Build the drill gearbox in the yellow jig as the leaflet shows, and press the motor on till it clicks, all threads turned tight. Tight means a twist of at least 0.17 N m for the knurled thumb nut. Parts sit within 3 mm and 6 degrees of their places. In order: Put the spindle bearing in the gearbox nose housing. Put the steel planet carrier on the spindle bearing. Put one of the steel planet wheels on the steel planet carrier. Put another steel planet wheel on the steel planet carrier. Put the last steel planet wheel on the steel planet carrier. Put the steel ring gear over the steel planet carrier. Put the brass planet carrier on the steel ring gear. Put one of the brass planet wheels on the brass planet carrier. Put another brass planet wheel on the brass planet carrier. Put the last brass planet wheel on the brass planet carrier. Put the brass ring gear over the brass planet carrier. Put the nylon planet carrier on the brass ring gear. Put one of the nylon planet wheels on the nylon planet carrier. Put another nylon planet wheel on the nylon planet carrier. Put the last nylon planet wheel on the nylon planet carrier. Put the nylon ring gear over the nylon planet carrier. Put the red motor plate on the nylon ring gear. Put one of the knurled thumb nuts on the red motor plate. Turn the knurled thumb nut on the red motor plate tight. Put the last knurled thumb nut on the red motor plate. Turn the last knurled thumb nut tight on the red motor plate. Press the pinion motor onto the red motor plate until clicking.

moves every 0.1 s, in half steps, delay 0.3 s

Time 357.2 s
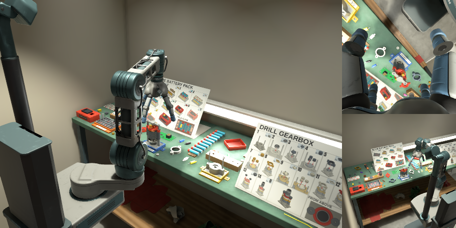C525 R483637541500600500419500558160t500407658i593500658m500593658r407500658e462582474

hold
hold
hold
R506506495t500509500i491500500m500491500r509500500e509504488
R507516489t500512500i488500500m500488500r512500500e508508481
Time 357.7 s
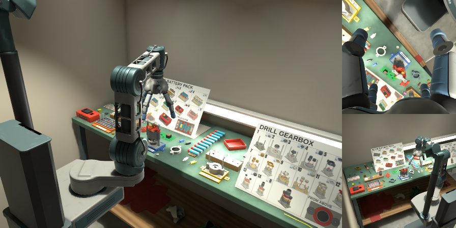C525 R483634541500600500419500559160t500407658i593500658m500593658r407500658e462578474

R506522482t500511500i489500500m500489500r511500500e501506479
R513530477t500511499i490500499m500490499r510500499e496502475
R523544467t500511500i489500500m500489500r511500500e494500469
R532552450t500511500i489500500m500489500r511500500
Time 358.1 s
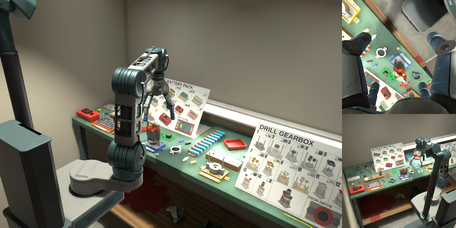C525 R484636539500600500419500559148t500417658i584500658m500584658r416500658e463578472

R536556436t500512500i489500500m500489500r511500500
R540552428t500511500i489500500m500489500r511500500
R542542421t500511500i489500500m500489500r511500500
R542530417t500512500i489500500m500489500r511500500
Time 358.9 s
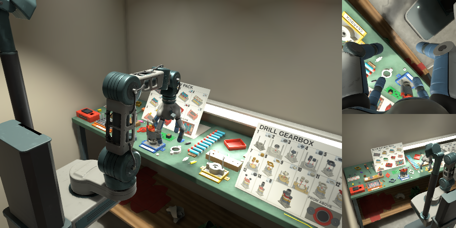C525 R498654515500600500419500558094t500445658i559500658m500559658r441500658e459578456

R523490439t500513500i487500500m500487500r513500500
R518492455t500513500i487500500m500487500r513500500
R514494466t500506500i487500500m500487500r513500500
R508496481t500503499i496500499m500496499r504500499
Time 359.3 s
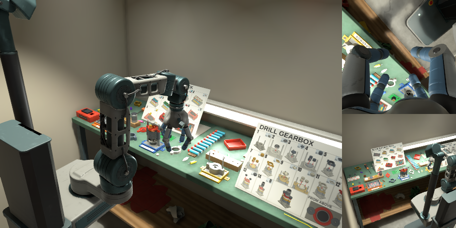C525 R505654498500600501419499558065t500461658i545500658m500545658r455500658e455578448

Rt500513495i482500493m500482493r518500493
Rt500504499i494500498m500494498r506500498
Rt500511496i481500493m500481493r519500493
Rt500494502i505500503m500505503r495500503
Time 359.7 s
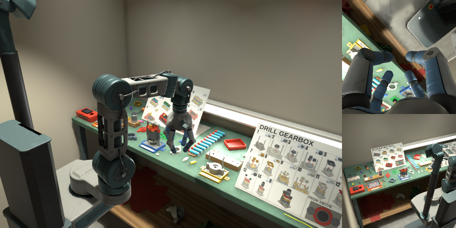C525 R508653492500600500419500558044t500470657i533500657m500533657r467500657e453578446

Ri506500503m500506503r494500503
R502500499t500493503
R506500498i504500502m500504502r496500502
R511498494
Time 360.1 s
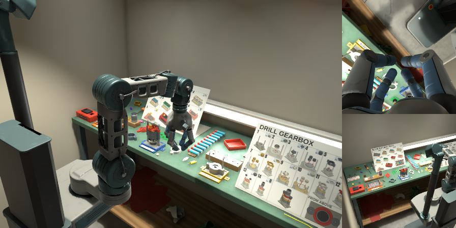C525 R508652492500600500419500558027t500476655i522500655m500522655r478500655e454578446

R515498493
R517496492
R518496491e501498512
R518496491e499498518
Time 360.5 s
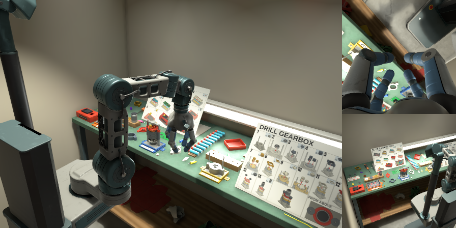C525 R510652491500600500419500558038t500472657i528500657m500528657r472500657e454578446

R516498495e496498521
R513498495e496500524
R512496496e492502529
R509498498e487504533
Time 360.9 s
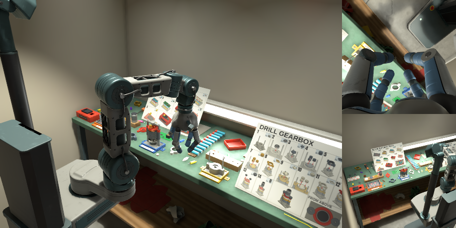C525 R513652490500600500419500558038t500472657i529500658m500529658r471500658e454578448

Re483504536
R497500502e478504540
R492502506e475504542
R488502507e472506542
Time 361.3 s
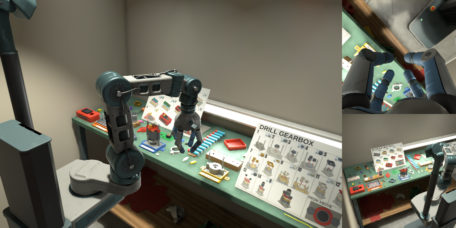C525 R515651489500600500419500558038t500472657i529500658m500529658r471500658e453578454

R485502507e472506542
R482502506e471506541
R481504508e471506538
R481504508e475506533
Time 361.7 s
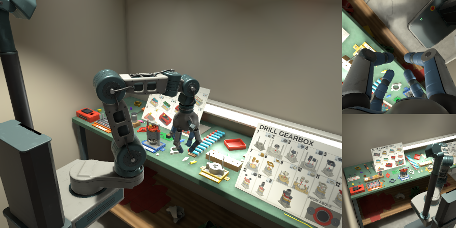C525 R514651490500600500419500558038t500472657i529500658m500529658r471500658e448579462

R483502508e478506527
R487502505e483504524
R491502505e488504517
R494502502e493502511
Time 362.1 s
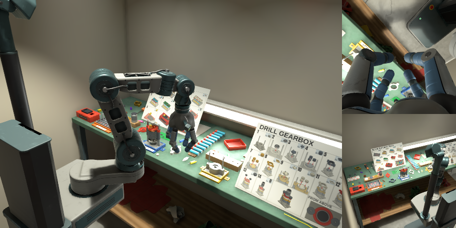C525 R510652491500600500419500558038t500472657i529500658m500529658r471500658e441580470

hold
hold
hold
B504500500
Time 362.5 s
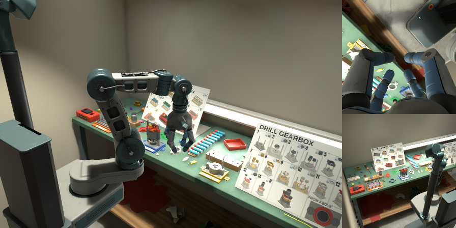C525 R508653492500600500419500558038t500472657i529500658m500529658r471500658e438581474

B517500500
B531500500
B538500500
B534500500
B521500500
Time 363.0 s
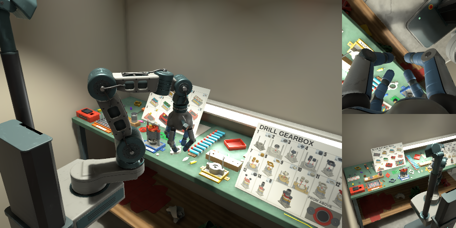C525 R509652494500600500419500558038t500472657i529500658m500529658r471500658e440581476

B507500501
B500500506
B499500513
B499500521
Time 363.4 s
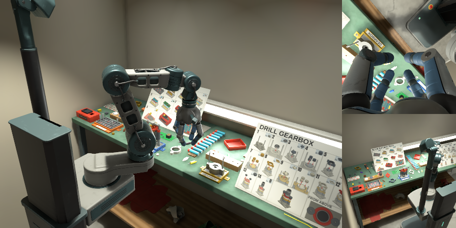C525 R518653506500600500419500558038t500472657i529500658m500529658r471500658e448581487

B500500528
B500500534
R499500503 B500500540
B500500546
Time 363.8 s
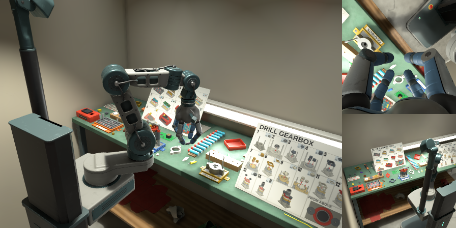C525 R517653508500600500417500556038t500472657i529500658m500529658r471500658e448581488

B500500552
B500500557
B500500561
B500500565
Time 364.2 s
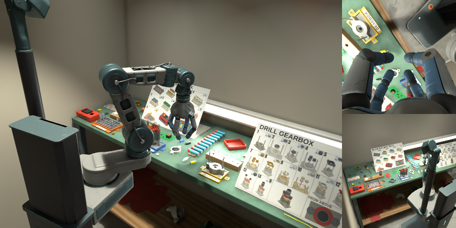C525 R512653519500600500412500547038t500472657i529500658m500529658r471500658e445581492

B500500570
B500500574
B500500577
B500500579
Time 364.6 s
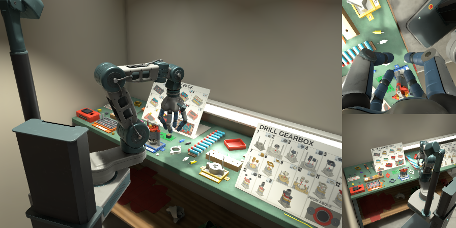C525 R500653537500600500404500528038t500472657i529500658m500529658r471500658e441581496

B500500581
B500500583
B500500584
B500500584
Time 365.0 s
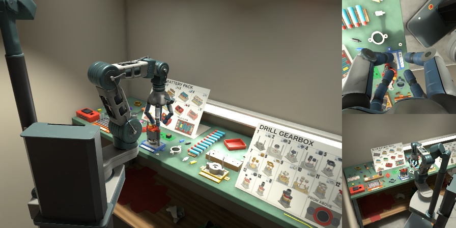C525 R483653554500600500400500505038t500472657i529500658m500529658r471500658e435581500

B500500583
B500500583
B500500581
B500500579
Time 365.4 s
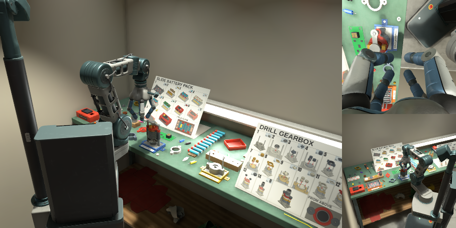C525 R460653567500600500402500480038t500472657i529500658m500529658r471500658e427581503

B500500576
B500500574
B500500570
B500500566
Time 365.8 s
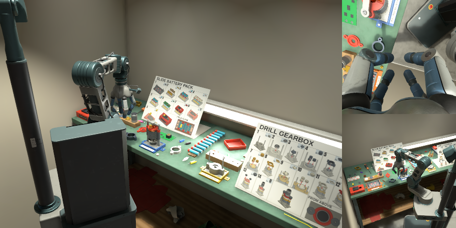C525 R435653574500600500410500456038t500472657i529500658m500529658r471500658e418581504

B500500560
B500500555
B500500550
B500500545
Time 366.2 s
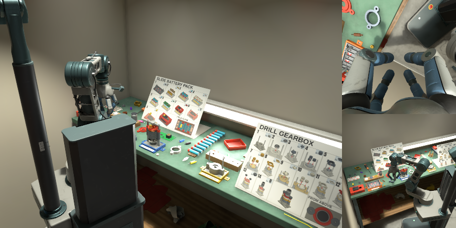C525 R412653575500600500422500438038t500472657i529500658m500529658r471500658e411581503

B500500539
B500500532
B500500525
B500500519
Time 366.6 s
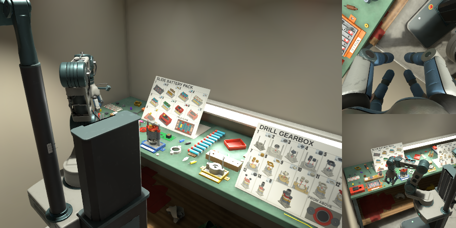C525 R396653572500600500432500426038t500472657i529500658m500529658r471500658e406581501

B500500512
R503500500 B500500506
B505500501
B516500499
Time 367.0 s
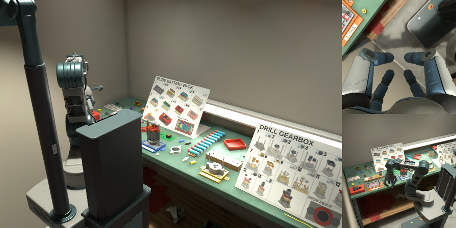C525 R388653570500600500439500421038t500472657i529500658m500529658r471500658e404581500

R497500503 B530500498
B542500499
B551500499
B557500499
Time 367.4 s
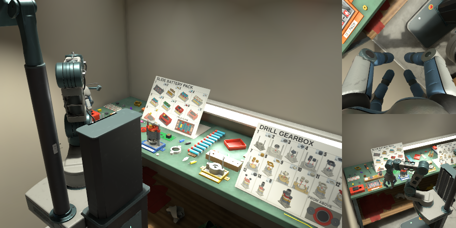C525 R385652571500600500440500420038t500472657i529500658m500529658r471500658e401581502

B560500498
B561500498
B558500498
B552500499
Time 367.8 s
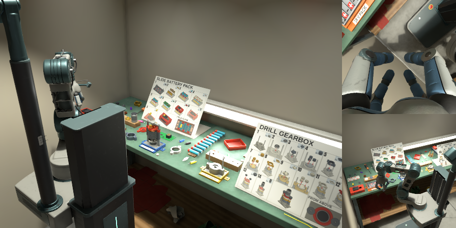C525 R368652585500600500439500420038t500472657i529500658m500529658r471500658e384581515

B543500499
B532500499
B519500500
B507500499
